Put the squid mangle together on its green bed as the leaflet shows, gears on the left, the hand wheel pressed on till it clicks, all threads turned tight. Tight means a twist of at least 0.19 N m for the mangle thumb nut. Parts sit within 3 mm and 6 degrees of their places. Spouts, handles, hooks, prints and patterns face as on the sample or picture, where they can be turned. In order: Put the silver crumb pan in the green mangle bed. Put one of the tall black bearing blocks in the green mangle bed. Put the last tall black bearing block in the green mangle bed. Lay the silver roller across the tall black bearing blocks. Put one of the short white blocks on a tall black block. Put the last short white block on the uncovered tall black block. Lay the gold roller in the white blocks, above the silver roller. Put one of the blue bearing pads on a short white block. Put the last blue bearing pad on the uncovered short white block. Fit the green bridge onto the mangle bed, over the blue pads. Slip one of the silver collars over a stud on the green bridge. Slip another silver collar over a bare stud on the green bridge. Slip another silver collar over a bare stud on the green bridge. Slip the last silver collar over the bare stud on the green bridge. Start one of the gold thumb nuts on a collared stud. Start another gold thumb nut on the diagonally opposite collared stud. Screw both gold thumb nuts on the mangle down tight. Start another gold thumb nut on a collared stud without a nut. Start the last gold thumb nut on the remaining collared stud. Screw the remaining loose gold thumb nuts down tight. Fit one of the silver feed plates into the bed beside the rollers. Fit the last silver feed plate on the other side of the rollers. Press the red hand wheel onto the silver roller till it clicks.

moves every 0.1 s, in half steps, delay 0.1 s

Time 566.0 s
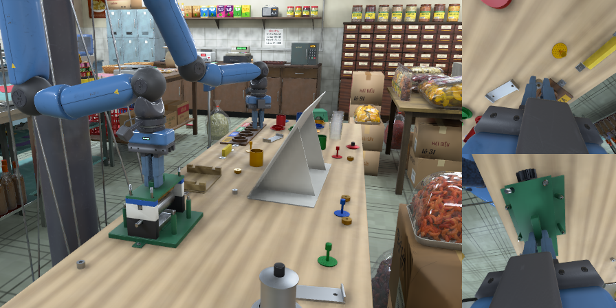C516 R456587475500600500596500471014e380538499 L529594665500600500403500477014e467529615

hold
hold
hold
hold
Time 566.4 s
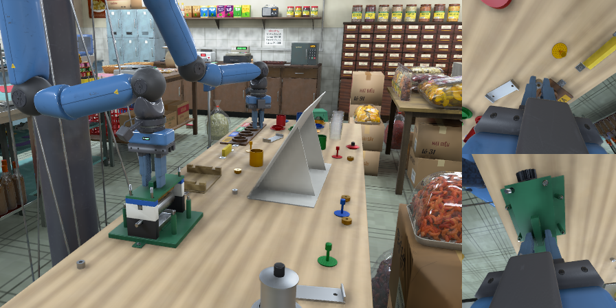C516 R456587475500600500596500471026e380538499 L529594665500600500403500477014e467529615

hold
hold
R498480501500500500507
R495462496
R481458472500508500500
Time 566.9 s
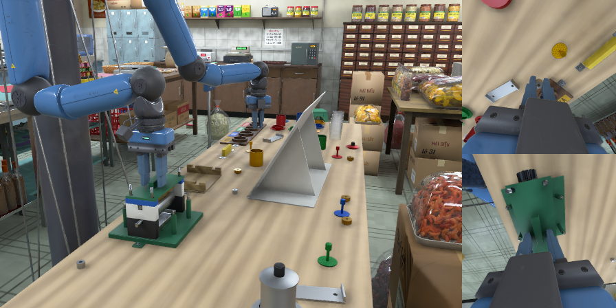C516 R456585475500600501596500471033e380538499 L529594665500600500403500477014e467529615

R462462446500518500500
R446476428498522501500
R440494420498524501500
R442514418500526500500
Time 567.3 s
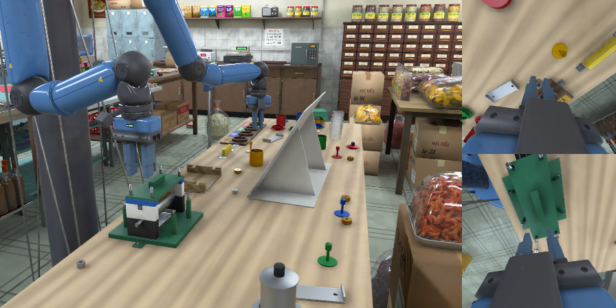C516 R449577465500600500592500461033e379538500 L529594665500600500403500477014e467529615

R444530422500526500500
R448550429500526503500
R452562436498526501500
R458564439498524501500
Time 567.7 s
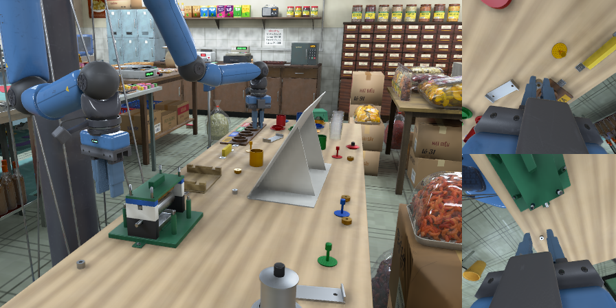C516 R436584448500600501583500444033e378538501 L529594665500600500403500477014e467529615

R459560445498522501500
R467550455498518501500
R475538463498516501500
R484526475498510501500
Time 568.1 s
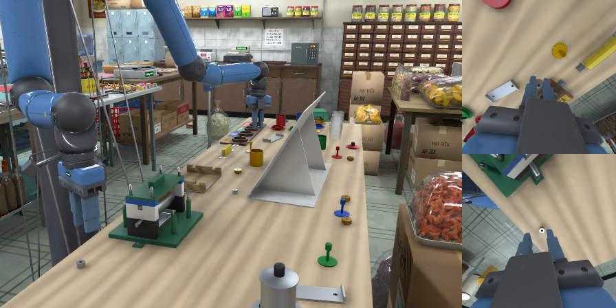C516 R428596436500600501573501431033e380538500 L529594665500600500403500477014e467529615

R489516486498506501500
hold
hold
R500500500
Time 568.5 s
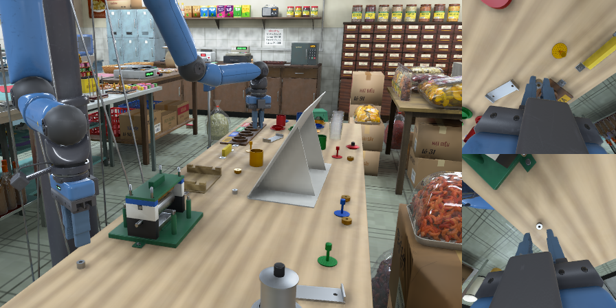C516 R425600433500600500569501427033e381538499 L529594665500600500403500477014e467529615

hold
R500502500
R500512500
R500528500
R500546500499500498500
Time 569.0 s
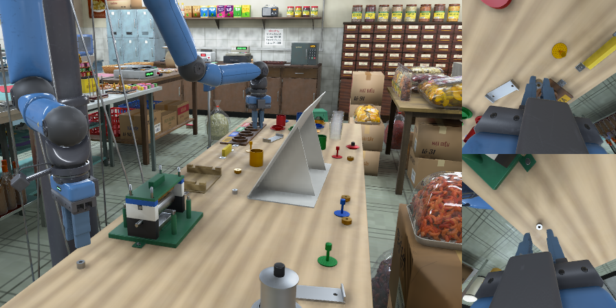C516 R425601433499600500569501427033e381538499 L529594665500600500403500477014e467529615

R502556499
R500548500
R500532500
R500516500
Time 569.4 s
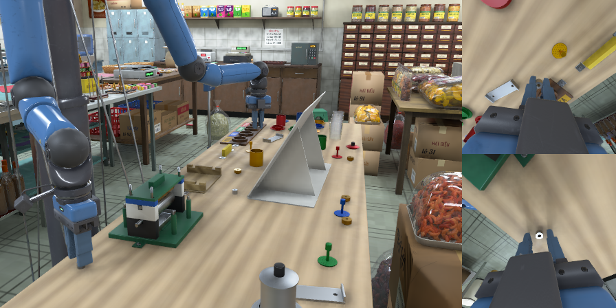C516 R425612433500600500569500427033e381538498 L529594665500600500403500477014e467529615

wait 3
R500498500500500500468
hold
R500500500
hold
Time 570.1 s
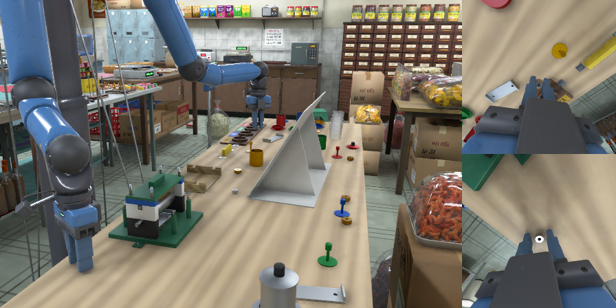C516 R425614433500600500569500427033e382538497 L529594665500600500403500477014e467529615

hold
hold
hold
hold
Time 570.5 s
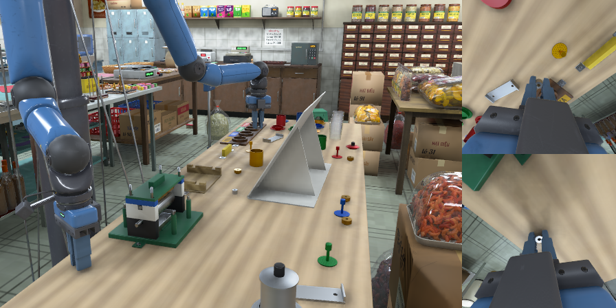C516 R425614433500600500569500427015e382538497 L529594665500600500403500477014e467529615

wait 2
R500484500 L498498481
R500468500 L495494459
R499464498 L490492430
R499466498 L488490407
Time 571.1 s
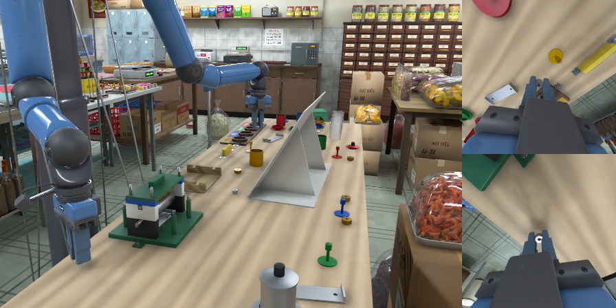C516 R426610433500600499569499427015e381538498 L529593659500600500403500477014e465531613

R499480498 L487490395
R500494500 L486490394
L485490396
L487490398
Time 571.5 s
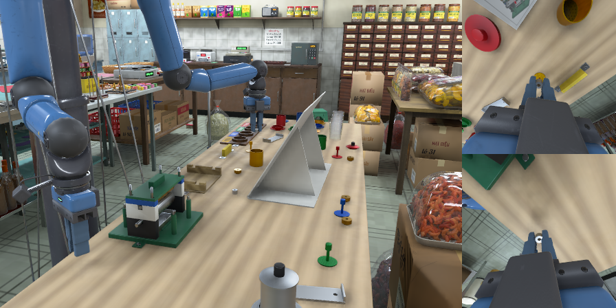C516 R425606433500600500569500427015e381538498 L526591636500600500403500477014e456535601

L488490397
L487490395
L488490397
L488490397
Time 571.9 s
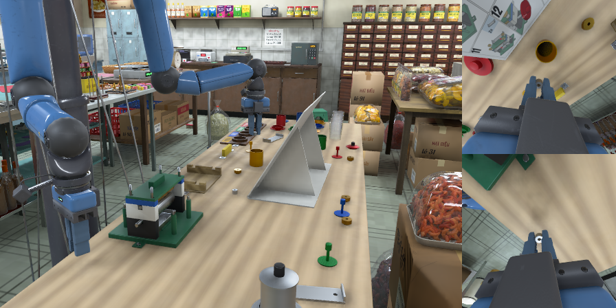C516 R426606433500600500569500427015e381538498 L523589613500600500403500477014e447537594

L485490396
L487488395
L485488396
L481490397
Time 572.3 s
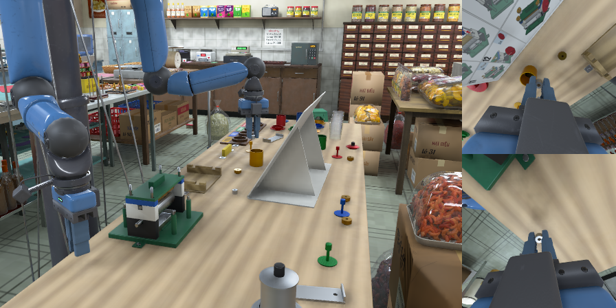C516 R425606433500600500569500427015e381538498 L520586590500600500403500477014e441538591

L474490397
L469488398
L463488403
L455490406
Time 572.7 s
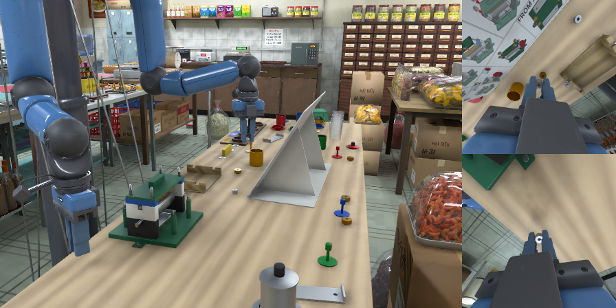C516 R426606433500600500569500427015e381538498 L514584568500600500403500477014e438538591

L449490408
L445490409
L443490410
L444490412
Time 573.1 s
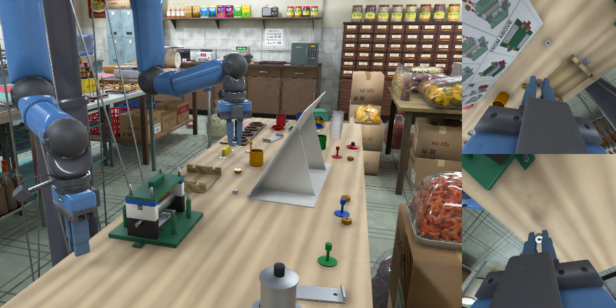C516 R425606433500600500569500427015e381538498 L502582548501600500403501477014e436538591

L446488411
L446488408
L446490408
L445490409
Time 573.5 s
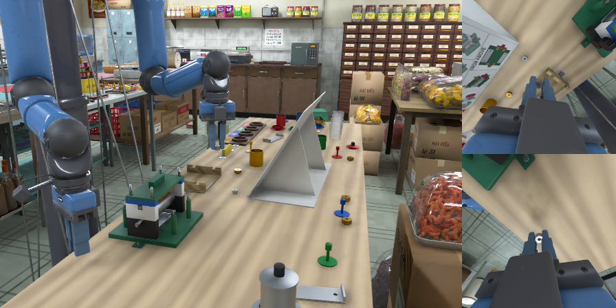C516 R425606433500600500569500427015e381538498 L490579529501600500403501477014e439538589

L445490409
L445490409
L448488414
L453488420
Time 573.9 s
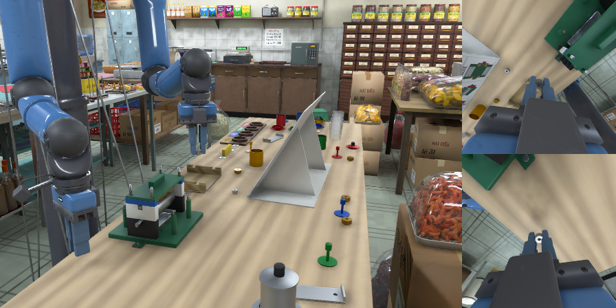C516 R426606433500600500569500427015e381538498 L479577512500600500403500477014e442537580

L460492433
L469494448
L479494465
L487496480
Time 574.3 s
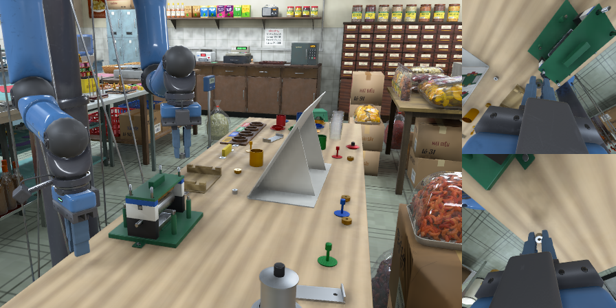C516 R425606433500600500569500427015e381538498 L470576497500600500403500477014e444535571

L494498489
hold
hold
hold
hold
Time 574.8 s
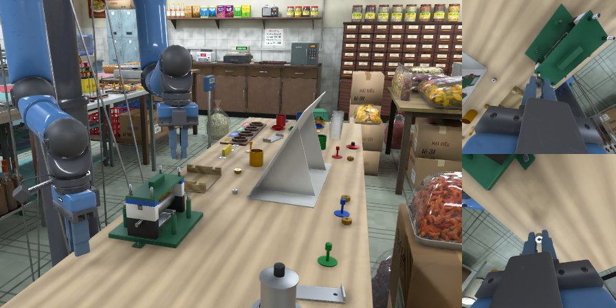C516 R425606433500600500569500427015e381538498 L469575494500600500403500477014e444535568

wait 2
L498512501
L498522501
L500526500
L500526500
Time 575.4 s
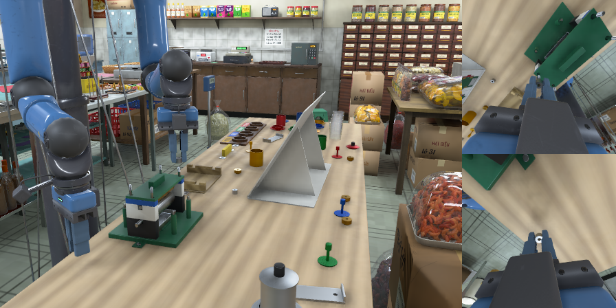C516 R425606433500600500569500427015e381538498 L469578495500600500403500477014e444535569

L498524501
L500520500
L500516500
L500514500
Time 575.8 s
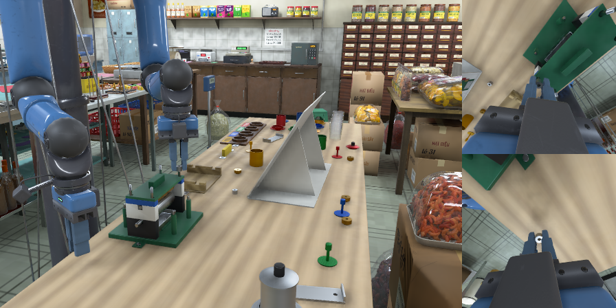C516 R425606433500600500569500427015e381538498 L469583494500600500403500477014e444535570

hold
hold
hold
L500508500
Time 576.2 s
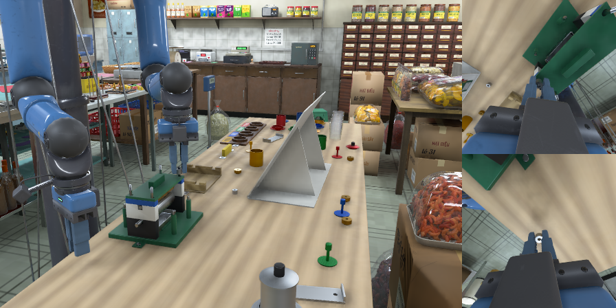C516 R425606433500600500569500427015e381538498 L469585495500600500403500477014e443535570

L500516500
hold
hold
hold
L500502500502500499512
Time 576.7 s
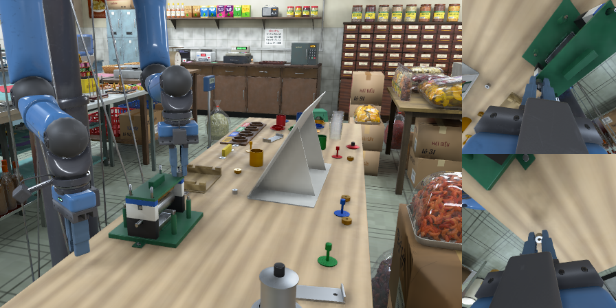C516 R425606433500600500569500427015e381538498 L469587494500600500403500477014e443535570

hold
hold
hold
hold
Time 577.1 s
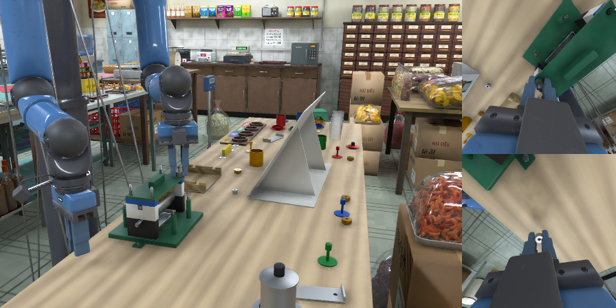C516 R425606433500600500569500427015e381538498 L469587494501600500403501477018e443535570

hold
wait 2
L500480500500500500505
L504462505500498500500
L522456523500490500500
